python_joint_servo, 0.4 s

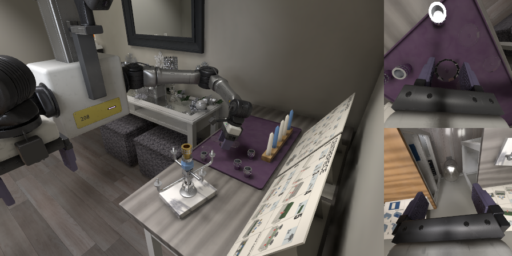R joints 111 57 -87 98 -76 108 -136, 500 -340 332, 0 0 -100, 0 100 0, 94. L joints 82 55 -91 91 -76 86 -103, 513 317 70, -25 -23 -94, -68 73 0, 53. Torso joints 356. Base. Camera 905 -400 593, -55 68 -48, 79 62 -2
right.servo_j([1.929, 0.988, -1.523, 1.705, -1.319, 1.885, -2.380])
right.gripper.move(0.094)
left.servo_j([1.426, 0.958, -1.589, 1.589, -1.319, 1.506, -1.791])
left.gripper.move(0.053)
torso.move(0.356)
base.move(0.000, 0.000, 0.000)

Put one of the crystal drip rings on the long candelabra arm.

left.servo_j([1.546, 0.898, -1.518, 1.643, -1.239, 1.633, -1.635])
left.gripper.move(0.048)
